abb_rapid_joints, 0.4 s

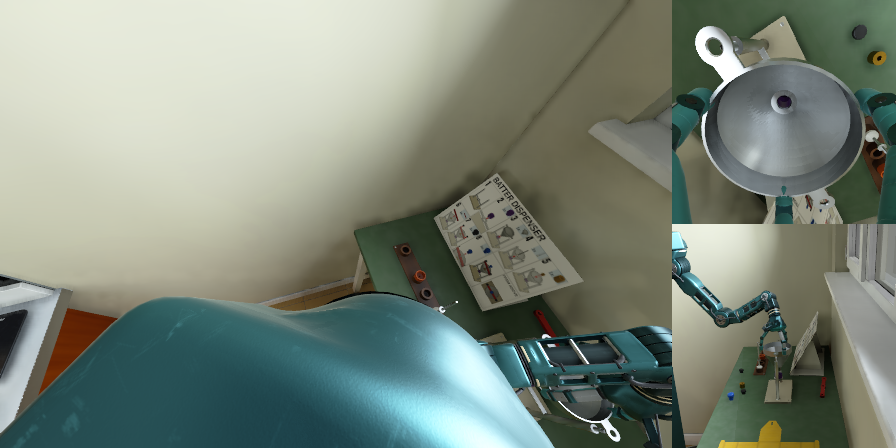R joints 56 36 85 -29 -92 -140, 330 -460 250, 0 0 -100, 24 97 0, 134, tips 0 -75 153, 65 38 153, -65 38 153. Torso joints 845. Base. Camera 90 34 875, 46 26 -85, 50 -87 0
MoveAbsJ [55.8,36.3,84.9,-28.7,-91.5,-140.1], vmax, fine, tool0;
g_MoveTo 134.2;
Set_thumb [0.0,-75.4,153.3];
Set_index [65.2,37.6,152.6];
Set_middle [-65.4,37.8,153.2];
Set_torso [845.0];
Set_base [0.0,0.0,0.0];

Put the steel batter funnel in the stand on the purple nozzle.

MoveAbsJ [55.6,35.5,84.3,-28.7,-90.3,-139.3], vmax, fine, tool0;
g_MoveTo 119.3;
Set_thumb [0.0,-59.7,155.2];
Set_index [42.2,22.6,155.6];
Set_middle [-43.4,21.8,156.2];
